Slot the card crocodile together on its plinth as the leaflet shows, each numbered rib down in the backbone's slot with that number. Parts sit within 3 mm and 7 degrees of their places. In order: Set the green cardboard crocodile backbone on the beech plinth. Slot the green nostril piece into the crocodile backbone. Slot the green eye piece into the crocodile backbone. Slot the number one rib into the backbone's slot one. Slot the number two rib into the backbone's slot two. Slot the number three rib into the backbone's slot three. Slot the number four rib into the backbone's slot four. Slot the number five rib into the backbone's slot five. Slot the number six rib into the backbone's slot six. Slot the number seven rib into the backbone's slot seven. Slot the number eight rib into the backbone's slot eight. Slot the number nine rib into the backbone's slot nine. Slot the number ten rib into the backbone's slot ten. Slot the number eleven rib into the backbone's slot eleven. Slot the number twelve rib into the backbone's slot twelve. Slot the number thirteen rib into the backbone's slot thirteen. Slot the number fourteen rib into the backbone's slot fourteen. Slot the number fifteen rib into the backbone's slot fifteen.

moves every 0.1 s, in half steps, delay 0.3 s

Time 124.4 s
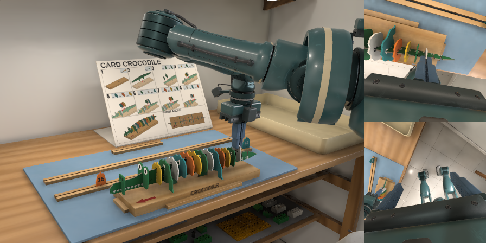C518 R629536500500600501597500477110e694493462 L541594491498600501582501558003e489515443

hold
hold
L501500502500500500510
hold
hold
hold
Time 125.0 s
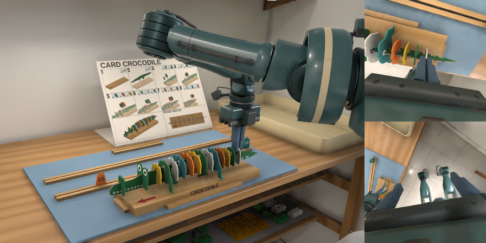C518 R629536500500600501597500477110e694493462 L541596491498600502582500558003e489515443

hold
hold
L500482500
L500464500500502500500
L502452506500512500500
L506452515498524501511
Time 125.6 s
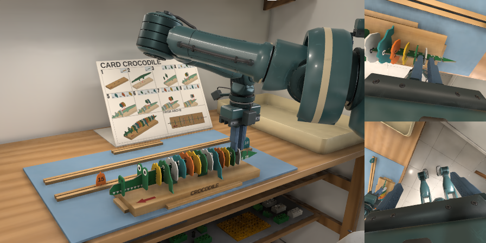C518 R629536500500600501597500477110e694493462 L541596491499600502582500558013e489516443

L510468531498540501500
L512490543500552500500
L513500551500556500500e513674544
L518502559500556500500e535672557
L526500567501558502500
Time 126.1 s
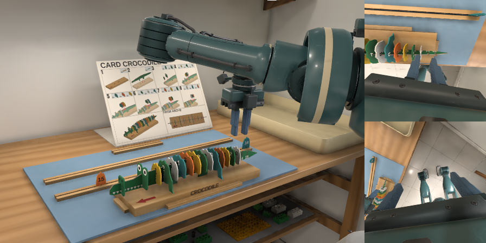C518 R629536500500600501597500477110e694493462 L543585495499600501593501538024e488518444

L529500577501564502500e551564572
L533500586500570500500e548518574
L530506589502576499500e546498570
L530516589503578501500e546498564
L527536577503574501500e541502551
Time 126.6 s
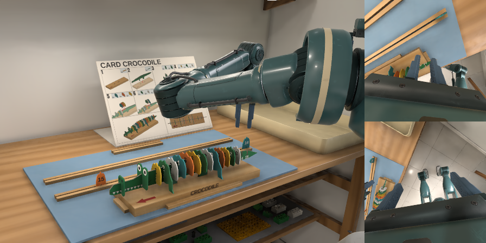C518 R629536500500600501597500477110e694493462 L549585513500600500599500483024e497552459

L522556562502570499500e532508533
L513556540502554499500
L507544523502532499500
L502526510502514499500
hold
